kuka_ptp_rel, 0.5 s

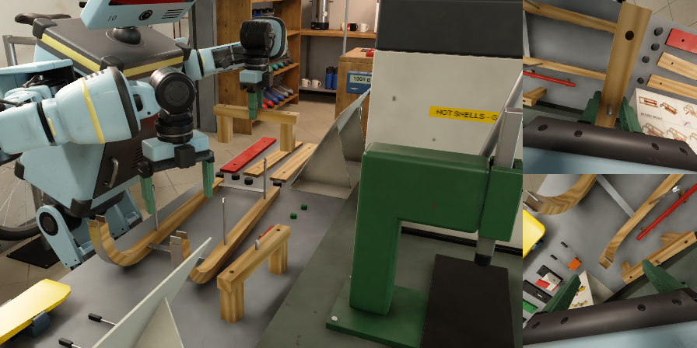R joints 120 65 -84 110 -82 100 -102, 450 -339 1055, 0 1 -100, 52 85 1, 110. L joints 123 38 -78 117 107 -102 85, 395 139 1101, 0 0 -100, -4 100 0, 31. Torso joints 443. Base. Camera 911 -1028 1436, -36 85 -38, 92 39 1

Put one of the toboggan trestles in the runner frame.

R: PTP_REL {A1 0.10, A2 0.46, A3 0.11, A4 0.62, A5 0.10, A6 0.02, A7 0.17}
L: PTP_REL {A1 0.17, A2 -0.02, A3 0.14, A4 0.52, A5 0.20, A6 -0.01, A7 0.56}
L: GRIP(0.4)
SET_base({forward -35.3, left -4.9, turn_left 0.12})
